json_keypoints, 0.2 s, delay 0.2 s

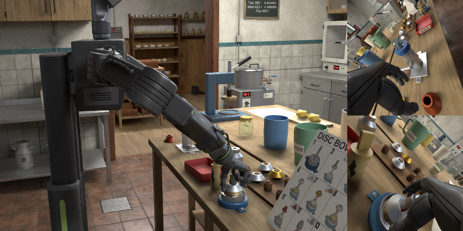R 456 -279 58, -1 1 -100, 93 36 0, 65, tips 12 1 105, 20 78 106, 5 78 105, -8 34 54, -18 33 47. L 320 422 122, 0 0 -100, -71 71 0, 44, tips 13 -11 105, 20 -68 106, 5 -68 105, -9 -34 56, -18 -33 50. Base. Camera 157 -1349 546, 10 97 -23, 99 -11 -2
{"right": {"points": [456.8, -279.9, 178.0, 416.4, -293.7, 58.1, 495.4, -263.4, 57.9], "thumb": [12.2, 0.6, 104.8], "index": [20.2, 77.7, 105.6], "middle": [5.3, 77.9, 105.4], "ring": [-7.9, 33.8, 53.7], "little": [-17.7, 32.7, 47.1]}, "left": {"points": [319.7, 422.2, 241.8, 297.3, 444.7, 121.7, 342.8, 399.4, 121.8], "thumb": [12.7, -11.1, 104.5], "index": [19.6, -67.7, 105.5], "middle": [5.2, -68.0, 105.2], "ring": [-8.5, -34.1, 56.0], "little": [-18.2, -32.7, 50.5]}, "base": [0.0, 0.0, 0.000]}

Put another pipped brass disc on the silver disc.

{"right": {"points": [458.6, -277.5, 231.8, 416.6, -286.6, 112.0, 499.1, -267.6, 111.6], "thumb": [12.3, 0.6, 104.8], "index": [20.1, 77.9, 105.6], "middle": [5.2, 78.1, 105.4], "ring": [-8.0, 34.0, 54.1], "little": [-17.7, 32.7, 48.1]}, "left": {"points": [319.5, 422.2, 241.8, 297.0, 444.8, 121.7, 342.8, 399.3, 122.0], "thumb": [12.8, -10.8, 104.5], "index": [19.6, -67.9, 105.5], "middle": [5.2, -68.4, 105.3], "ring": [-8.6, -34.3, 55.9], "little": [-17.9, -32.7, 50.8]}, "base": [0.0, -0.3, 0.000]}
